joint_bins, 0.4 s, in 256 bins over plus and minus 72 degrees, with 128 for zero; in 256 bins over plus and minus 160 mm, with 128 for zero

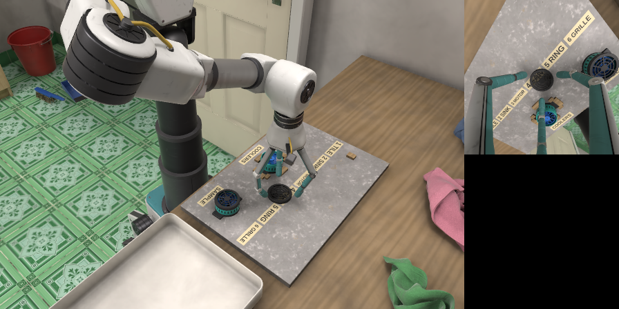R joints 83 23 -120 115 68 -64 -100, 429 -2 47, 0 0 -100, -95 -32 0, 74, tips 0 -43 200, 38 22 199, -37 22 199. Torso joints 478. Base. Camera 853 -524 782, -55 48 -69, 66 75 -1

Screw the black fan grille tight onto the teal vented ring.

126 127 127 126 127 129 128 107 128 128 128 128 128 128 128 128 128 128 128 128 128
